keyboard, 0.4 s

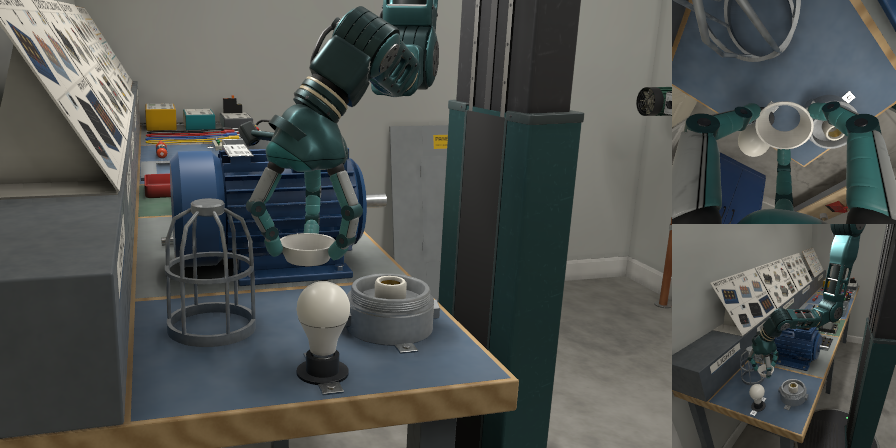R -31 253 828, -1 100 0, 90 0 43, 65, tips 0 -40 152, 35 20 152, -36 21 152. Base. Camera 387, 0 27 96, 100 -2 0

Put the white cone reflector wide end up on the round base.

> x15 thumb 0 -2 0 index 2 2 1 middle -1 1 1 B -34 0 0.0
